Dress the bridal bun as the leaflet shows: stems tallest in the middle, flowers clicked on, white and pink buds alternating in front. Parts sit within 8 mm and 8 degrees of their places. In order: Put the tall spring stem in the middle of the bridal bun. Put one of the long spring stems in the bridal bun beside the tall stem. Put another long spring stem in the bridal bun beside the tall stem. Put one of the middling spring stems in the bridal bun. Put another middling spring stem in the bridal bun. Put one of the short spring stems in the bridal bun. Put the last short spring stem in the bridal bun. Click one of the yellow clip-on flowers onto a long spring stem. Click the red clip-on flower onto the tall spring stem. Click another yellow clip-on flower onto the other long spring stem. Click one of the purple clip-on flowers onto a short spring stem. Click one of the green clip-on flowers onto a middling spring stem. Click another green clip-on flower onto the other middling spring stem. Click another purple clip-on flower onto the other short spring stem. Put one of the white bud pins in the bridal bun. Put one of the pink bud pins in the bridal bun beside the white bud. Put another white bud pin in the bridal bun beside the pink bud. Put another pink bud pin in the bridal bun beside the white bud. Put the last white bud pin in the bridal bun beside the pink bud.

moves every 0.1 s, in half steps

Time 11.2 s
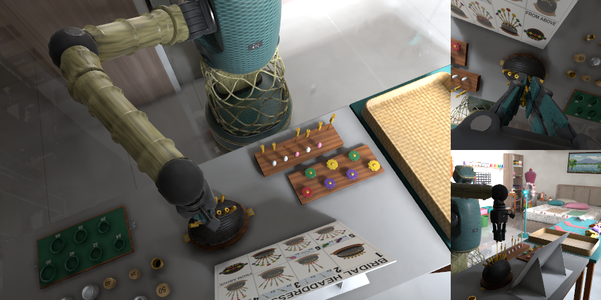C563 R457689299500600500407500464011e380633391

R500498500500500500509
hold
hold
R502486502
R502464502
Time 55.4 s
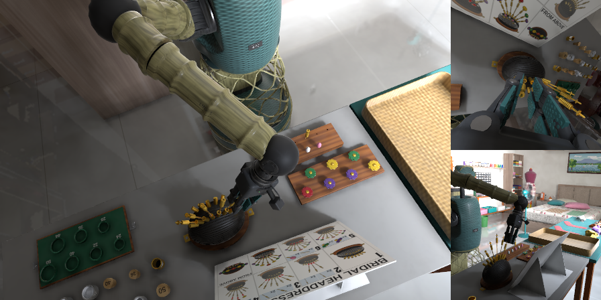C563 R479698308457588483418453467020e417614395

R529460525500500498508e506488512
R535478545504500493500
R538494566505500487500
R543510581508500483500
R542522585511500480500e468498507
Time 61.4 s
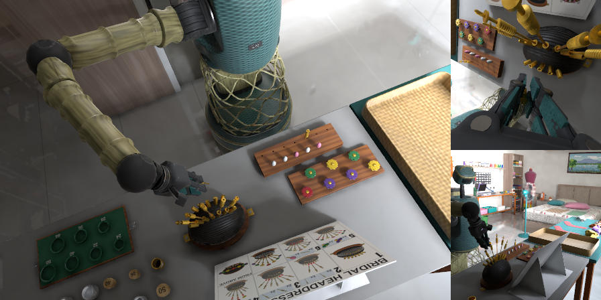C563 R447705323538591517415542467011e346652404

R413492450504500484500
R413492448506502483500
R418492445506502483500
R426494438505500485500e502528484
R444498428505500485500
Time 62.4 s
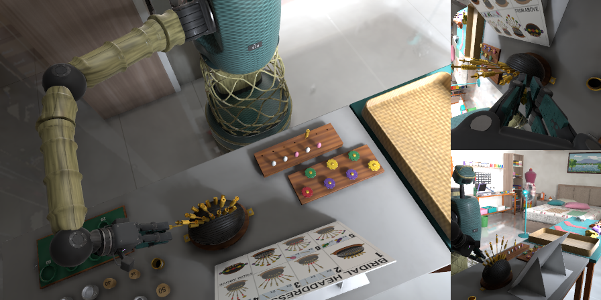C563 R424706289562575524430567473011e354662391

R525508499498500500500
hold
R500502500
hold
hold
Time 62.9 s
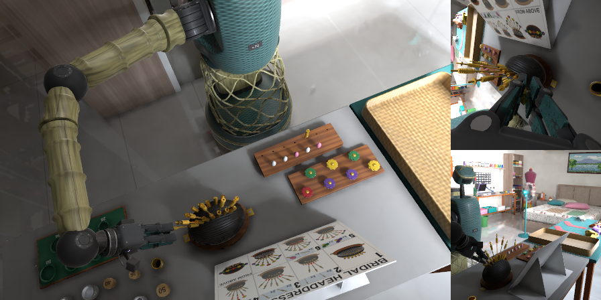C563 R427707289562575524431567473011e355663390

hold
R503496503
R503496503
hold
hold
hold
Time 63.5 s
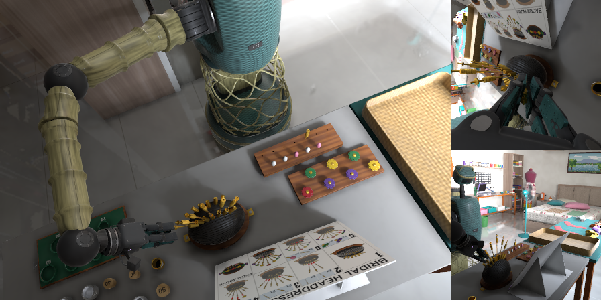C563 R428707289562575524430567473011e356662390

hold
R504500501
R505504503
R507508504
R505508503
R507506504
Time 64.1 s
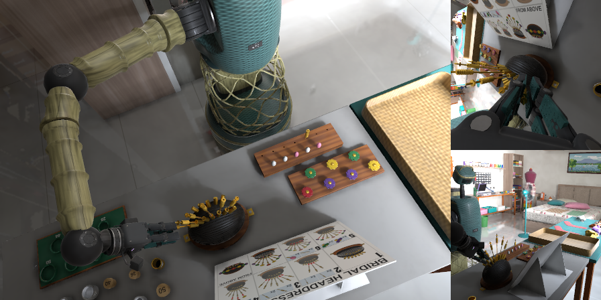C563 R429709290562575524430567473011e355663390

R507506504500500498500
R507506504
R507508504
R509506504
R509506504
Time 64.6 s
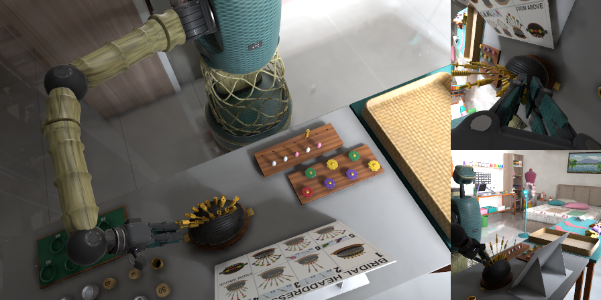C563 R431711290563574524431567473011e355663390

R507506504
R507506504
R507506504
R507506504
R507506504
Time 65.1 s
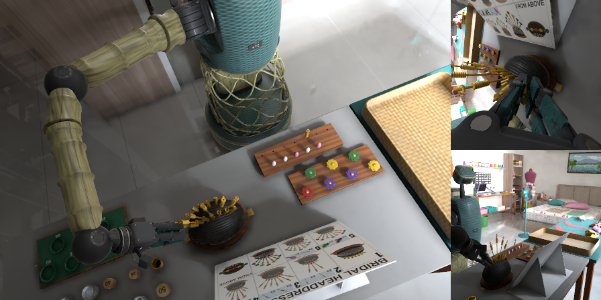C563 R433713291563574524431567473011e355664390

R509506504
R507504504
hold
hold
R504500501
R502500500502500500510
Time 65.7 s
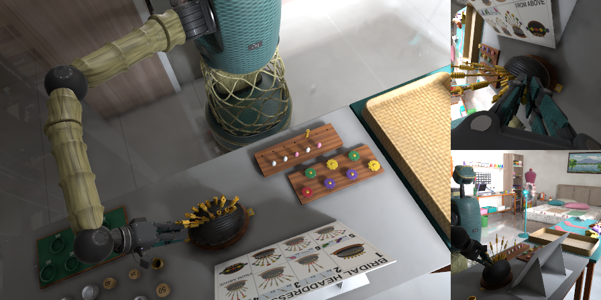C563 R433713291563574524431567473011e355664390

R502498500500500502509
hold
hold
R498496502
R484482496e496504501
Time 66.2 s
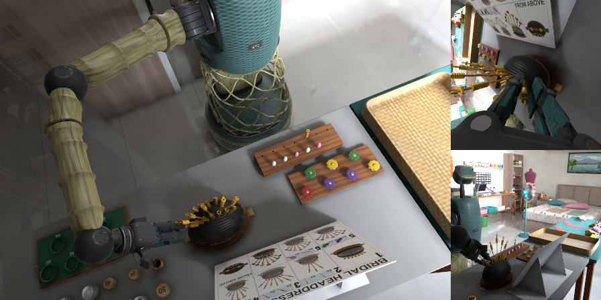C563 R433713291562575524431567473020e355663390

R471464491
R465458492
R467462501500500500508
R465472527499500504500
R467480556498500508500
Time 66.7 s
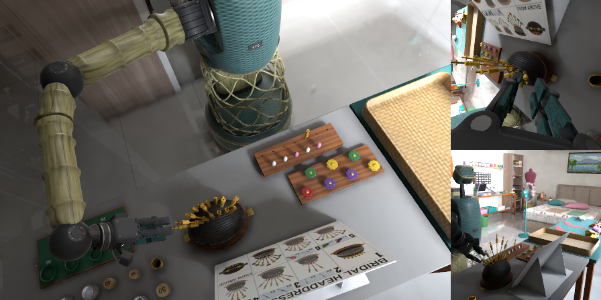C563 R424704292562575523430566473028e352662393

R490484580495500511500
R525488588495500513500e445498551
R557494583497500514500
R575498574497498514500
R587498567497498514500
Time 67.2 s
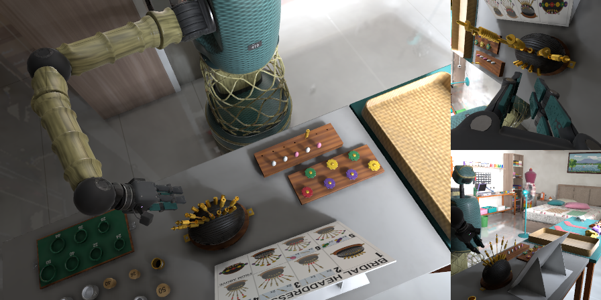C563 R434702314552583520422555470028e341659405

R595498560495500513500
R596502555495500513500e526466494
R593504552497500514500e533464489
R591506549497500514500e542458485
R596504548495500513500e549452484
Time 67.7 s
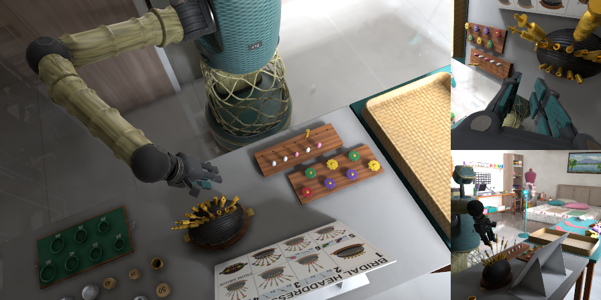C563 R459703329540590516416543468028e348649403

R600504549495500513500e557450482
R598504549495498513500e563448483
R594506548495498513500e567448484
R593506550495500513500e573446486
R595508552495500513500e577446487
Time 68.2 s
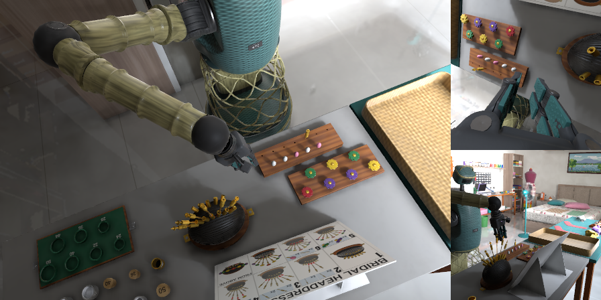C563 R486705342527595512411530466028e367634399

R594508554495500511500e585446488
R592510554495500511500e588448491
R590512555495500513500e592452494
R590514557495500513500e597454497
R589516559495500513500e600456500
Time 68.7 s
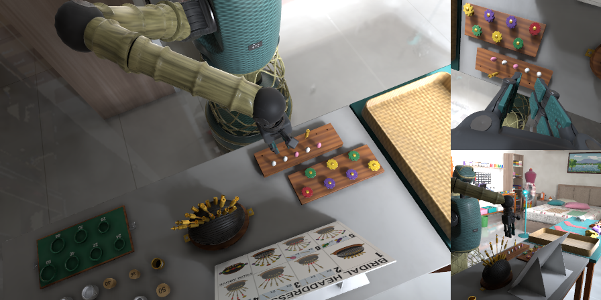C563 R508708356516598508408518464028e392620397

R587516559495500513500e602460502
R587520561495500511500e607462506
R581526559495500511500e605470507
R574532556495500511500e601478506
R551538538496500507500e573492502
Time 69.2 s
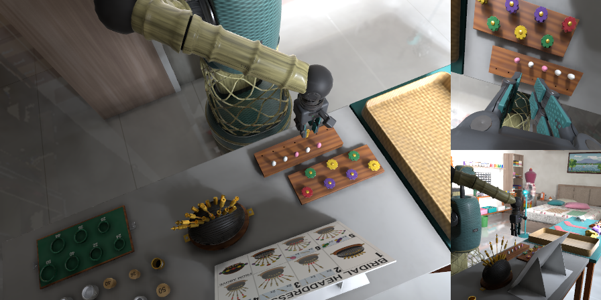C563 R532716373503600503407504464028e421611398

R526536520
R508522508
hold
hold
hold
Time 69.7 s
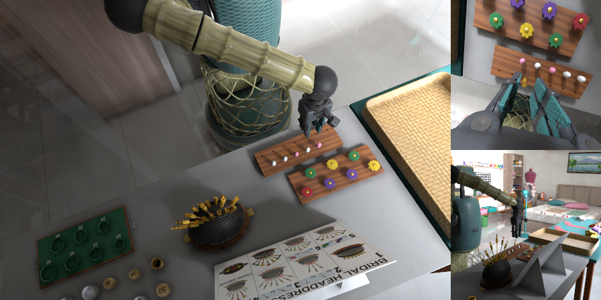C563 R535720374503600503407504464028e427611398

hold
hold
R498500500
R497502497
hold
hold
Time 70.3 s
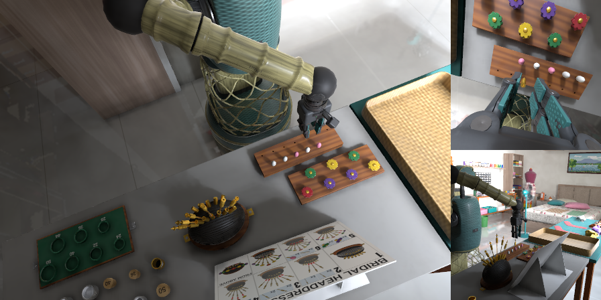C563 R534720374503600503407504464028e426611397

hold
R506520499501498506500
R511540498502498509500
R509550498503500507500
R502544500e522516484
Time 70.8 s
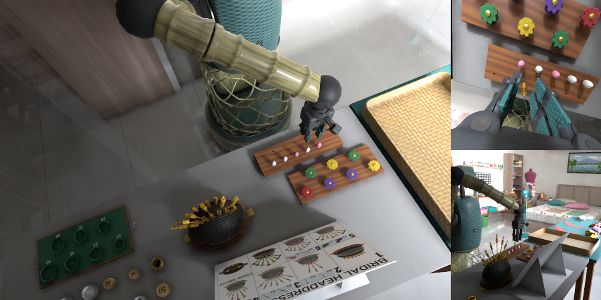C563 R535728373498600504407500463028e432613395

R498540502e514514485
R500536502e511512488
R502522502e508508494
Re502502498
hold
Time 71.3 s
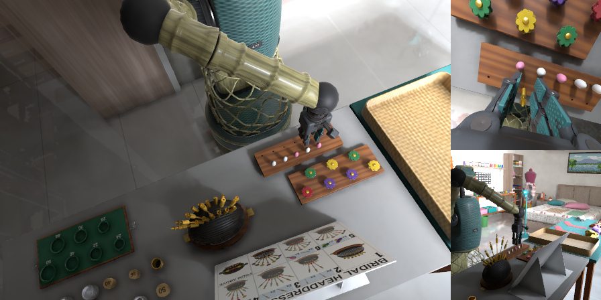C563 R535734374498600504407500463028e435615393

R500498500500500502472
R500500500
hold
hold
hold
hold
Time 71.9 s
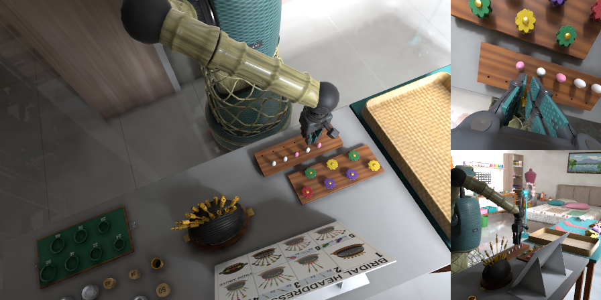C563 R535734374498600504407499463011e435615393

R500474500
R500448498e481486512
R494436488498500502500e478484516
R483438474496500507500e485482519
R466442449494500517500e496480520
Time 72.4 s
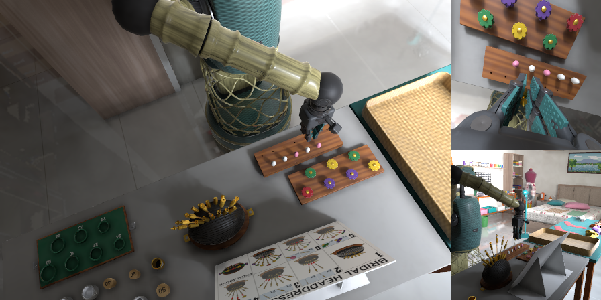C563 R533720369494600502407495463011e431612397

R450448429490498524500e505480522
R440456419488498528500e512482519
R435462414485500529500e517484516
R436466412485500529500e522488513
R436470412485500529500e524492510
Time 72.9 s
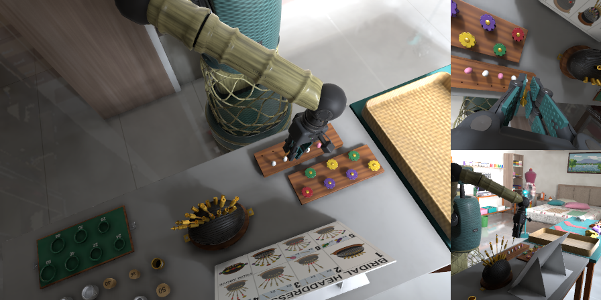C563 R516710347470595491412469465011e433608401

R435474414485500529500e525496508
R432476411485498529500e526498504
R432482411485498529500e527502500
R432484413485500529500e530504496
R431490415485500529500e528508494
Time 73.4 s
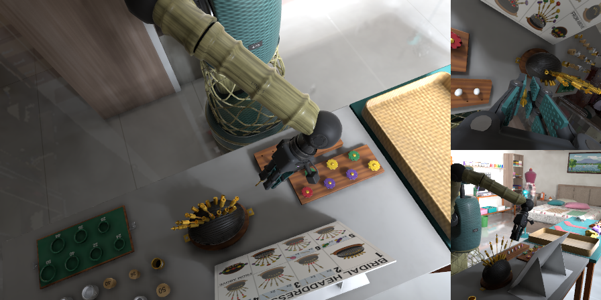C563 R497704323447582480423443470011e439608401

R434494420486498528500e525510491
R446506441490498518500e512512490
R461516463494498509500e500510490
R477514483
R493504496
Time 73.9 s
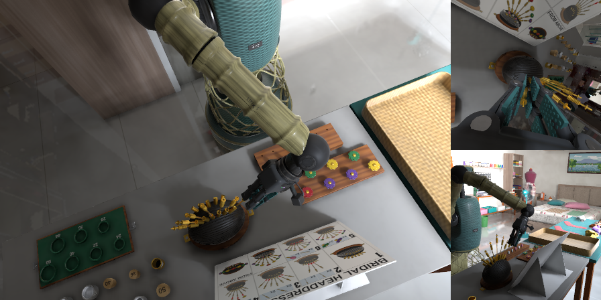C563 R486706311438574475431433472011e441611398

hold
hold
hold
R498504500
R496506499
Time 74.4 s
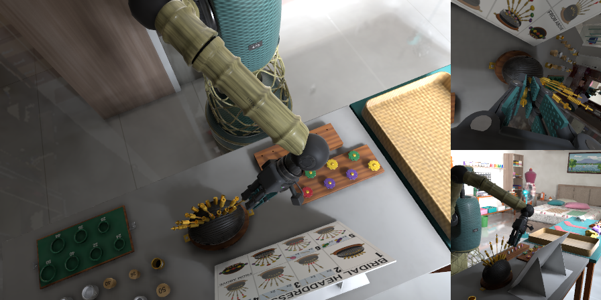C563 R486707311438574475431433473011e441610398

R497508497
R497508497502500500500
R494506499
R494506499
R494506499
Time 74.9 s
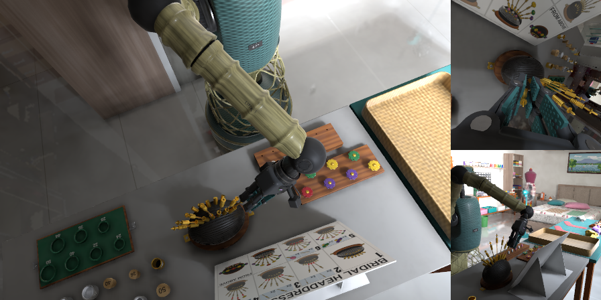C563 R484709311438575476431433472011e440611397

R495506497
R494506499
R494506499
R494506499
R494508499
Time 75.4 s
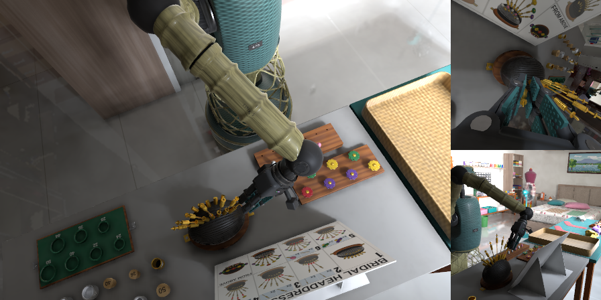C563 R483711310438575476431433472011e440612397

R494508499
R494506499
R494506499
R494506499
R496504499
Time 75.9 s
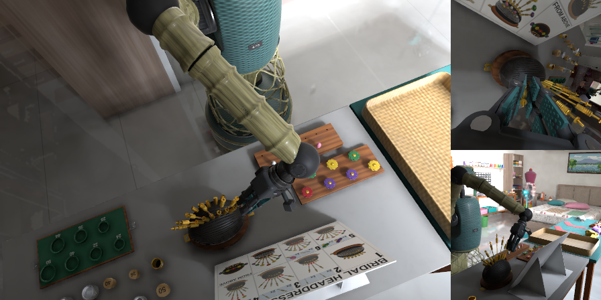C563 R481713310438575476431433472011e439612396

hold
hold
R500500500500500502510
R500500500500500500509e497504497
Re495504497
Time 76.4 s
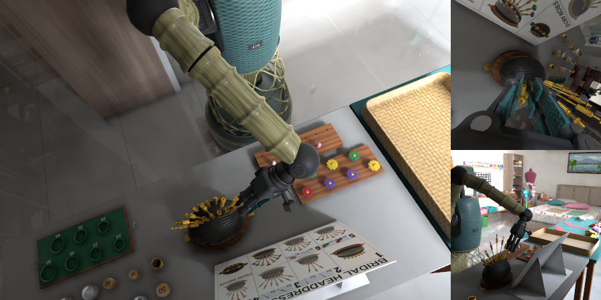C563 R481713309438575476431433472020e439613396

hold
R503496503
R517480508
R532462513
R545450520502496500500e517486516
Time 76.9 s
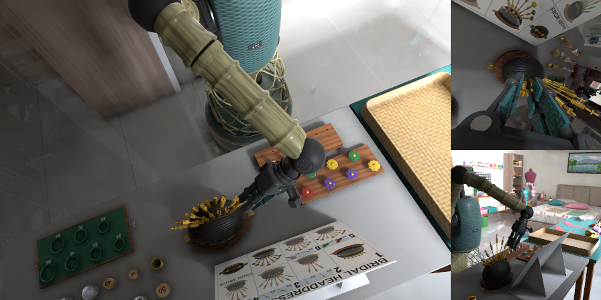C563 R486707311438575475431433472020e440611397

R552450522504492499528e511486515
R552462524509482496500e499486512
R553476528514472493500e490490510
R555488531516466493500e485494505
R555496531518466494500e485498501
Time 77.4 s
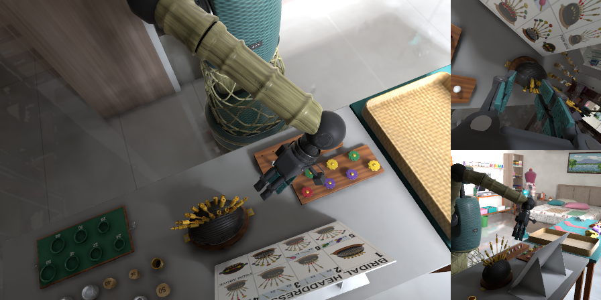C563 R501700319448580471437441449048e440608400

R555500531518466492500e486502497
R557506531516466491500e487506493
R556508533516466491500e488508489
R556512533518466492500e489510487
R552516532518468492500e489514485
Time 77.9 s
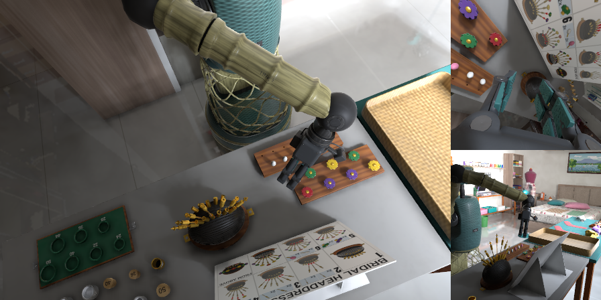C563 R516702327463588470454455423048e437610399

R552518532516468491500e492518482
R552520532516466491500e492520480
R552520534518466492500e495522478
R550524532518466492500e495526476
R550526532516466491500e497528475
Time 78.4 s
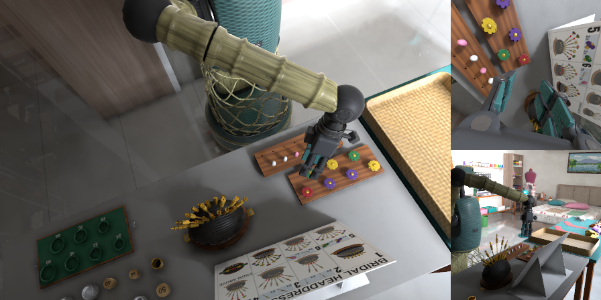C563 R530708336479595476479471406048e436615393

R548528531516468491500e498530471
R548528531518468492500e500532471
R548532531518466492500e503536470
R546534531516466491500e505540468
R545536529516468491500
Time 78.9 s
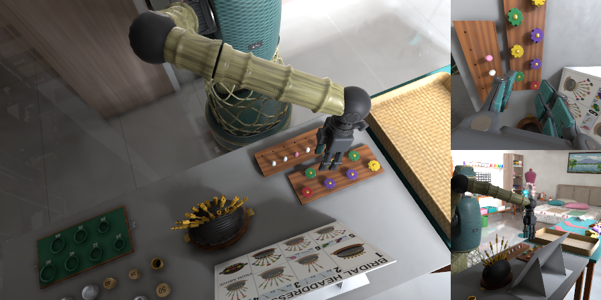C563 R543716345492599486509487401048e437624386

R543538528518468492500
R539544527518466492500
R534548524516468491500
R525552518512478494500e507548471
R514548509507488497500
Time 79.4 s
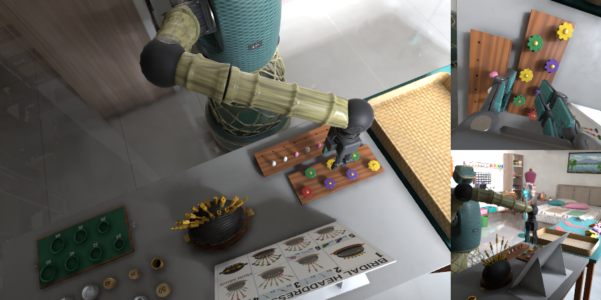C563 R552729351499600499534499406048e440636378

R507530504
R502508502500498498500
hold
hold
R502518498
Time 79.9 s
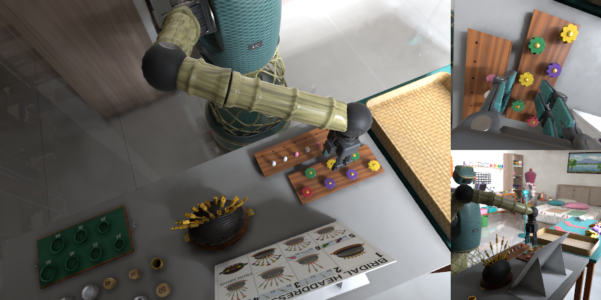C563 R553731351500600500535500406048e440639376

R504534499500498500500
R504542499
R504542499500498500500e507524487
R502536500
R500530500
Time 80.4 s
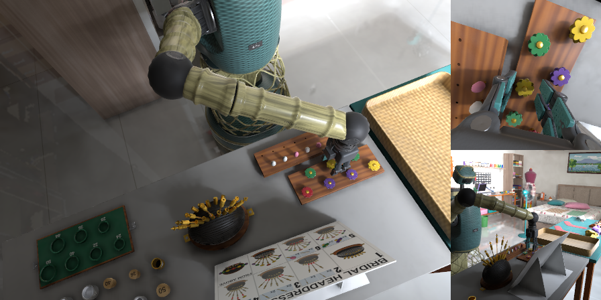C563 R554742351500600500537500407048e442643374

R500516500
hold
hold
R500500500500500500460
R500500500500500500460
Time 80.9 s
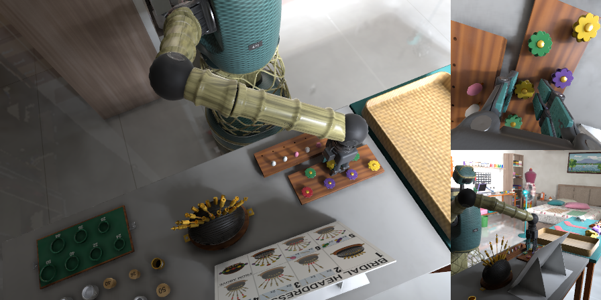C563 R553744351500600500537500407034e443644373

R500500500500500500460
R500498500500500500490
R500498500500500500490
R500500500500500500490
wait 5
R500476500
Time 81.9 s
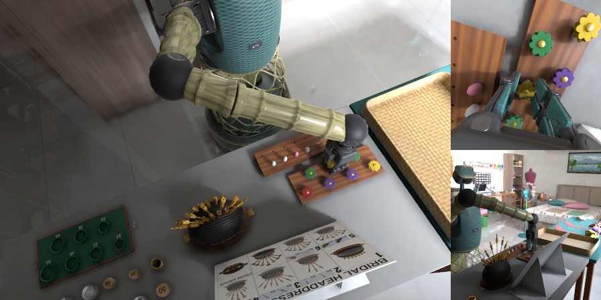C563 R553743351500600500537500407033e443644373

R496450499
R481432494500500498500e467478509
R464430486503500497500e447482507
R450424474503500495500e435480508
R443420473503500495500e428480510
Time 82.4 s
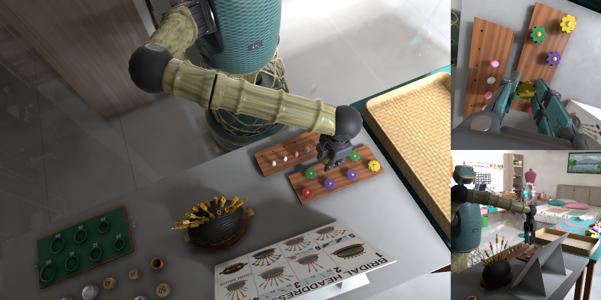C563 R546727347503600501537500407033e432638376

R437420471503500497500e428482512
R433424469503500497500e428486512
R433428469501500494500e429488515
R431430468501500494500e431492515
R428430465503500497500e433496514
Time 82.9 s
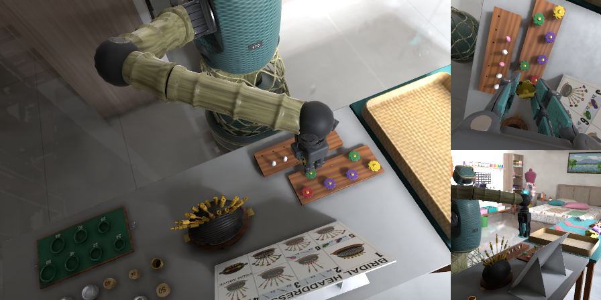C563 R526704338509600503536499407033e412635380

R426434465503500497500e435498514
R426440465503500497500e437500515
R424440464503500497500e439502515
R421442462503500495500e441504515
R421446462501500494500e443506516
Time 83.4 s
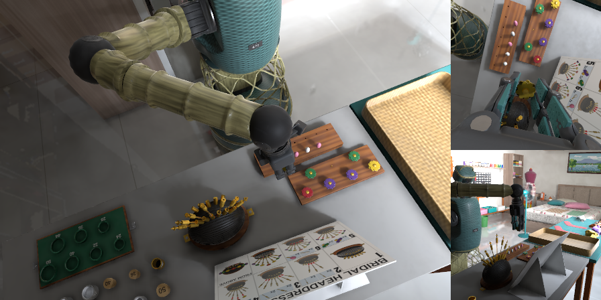C563 R505688328514599505536500407033e394635384

R419448461501500496500e447506517
R418452463503500497500e452508514
R417456461503500497500e454510514
R411458457501500496500e454512514
R411464457501500496500e459514511
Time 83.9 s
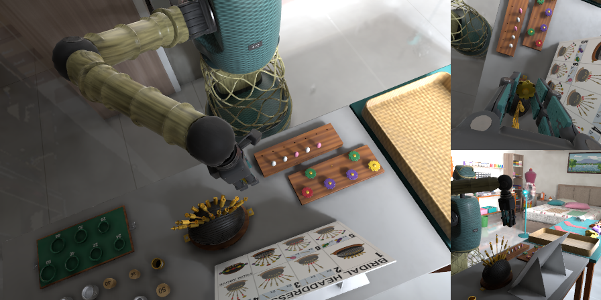C563 R481675317519598507536500407033e380638388

R413468458503502495500e461516510
R411476457503502495500e463516510
R407482457501500496500e465518509
R407490457501500496500e468522507
R410498455501500496500e470522504
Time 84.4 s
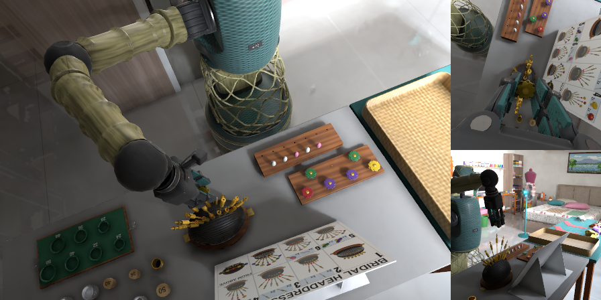C563 R458670306524597509536500407033e370643390

R414512456501500496500e473524502
R422526462501500496500e473526500
R452534477e480524500
R483534492500500500500
R500522500
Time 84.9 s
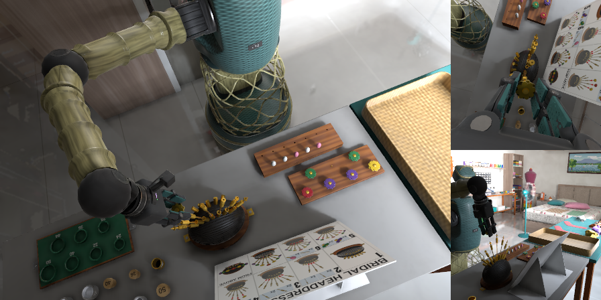C563 R442678298527596510536500407033e364649391

hold
hold
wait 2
R503498503
hold
R503498503
